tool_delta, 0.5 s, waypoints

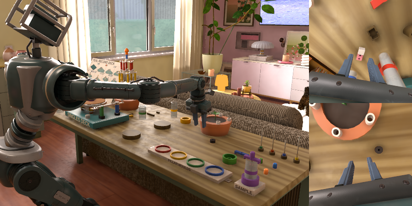R 216 482 1400, 14 98 17, 75 1 -66, 34. L -559 513 1981, -1 97 -25, 100 0 -4, 38. Base. Camera 562, 0 26 96, 100 0 0

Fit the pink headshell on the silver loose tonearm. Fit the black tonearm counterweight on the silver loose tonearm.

R508562532491503534500 L500500500 B500500500
